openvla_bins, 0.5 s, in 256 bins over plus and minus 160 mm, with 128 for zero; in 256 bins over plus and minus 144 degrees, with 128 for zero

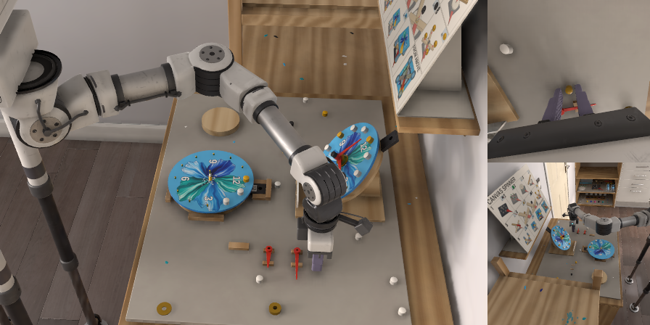R 153 201 1306, 2 72 69, -7 69 -72, 25. Base. Camera 1089, -1 -72 -70

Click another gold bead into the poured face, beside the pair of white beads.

128 130 130 128 128 128 0 128 128 128
